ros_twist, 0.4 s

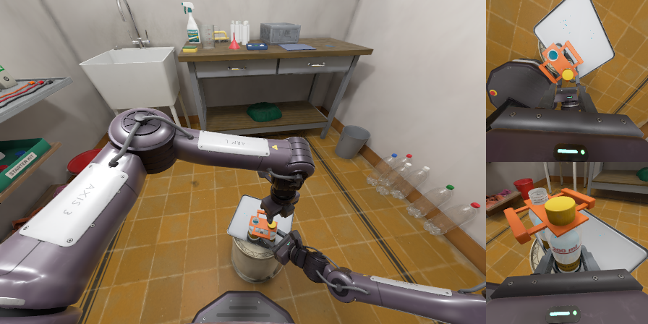R 411 -110 463, 66 56 -49, 65 -76 0, 50. L 406 -112 630, 0 0 -100, 50 -86 0, 42. Base. Camera 136 -2 1149, 72 0 -69, 0 -100 0

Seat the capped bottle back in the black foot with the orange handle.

right_twist: {linear: {x: -0.002, y: 0.000, z: -0.005}, angular: {x: 0.00, y: 0.00, z: 0.00}}
right_gripper: {position: 0.046}
left_twist: {linear: {x: 0.000, y: 0.000, z: 0.000}, angular: {x: 0.00, y: 0.00, z: 0.00}}
left_gripper: {position: 0.042}
cmd_vel: {linear: {x: 0.000, y: 0.000}, angular: {z: 0.000}}
